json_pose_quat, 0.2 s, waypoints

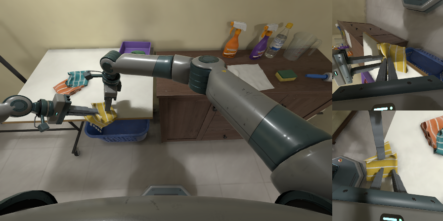R 549 294 853, -9 37 -93, 97 25 1, 30. L 505 343 863, 37 -62 -69, -35 60 -72, 4. Base. Head 0 56. Camera 125 4 1444, 56 0 -83, 0 -100 0
{"right": {"position": [0.549, 0.294, 0.853], "rotation": [0.150, -0.599, -0.777, -0.119], "gripper": 0.030}, "left": {"position": [0.505, 0.343, 0.863], "rotation": [0.103, -0.244, 0.887, -0.378], "gripper": 0.004}, "base": [0.000, 0.000, 0.000], "head": [0.000, 0.977]}

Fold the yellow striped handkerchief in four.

{"right": {"position": [0.560, 0.293, 0.852], "rotation": [0.151, -0.599, -0.777, -0.117]}, "left": {"position": [0.517, 0.342, 0.864], "gripper": 0.005}, "head": [0.003, 0.975]}
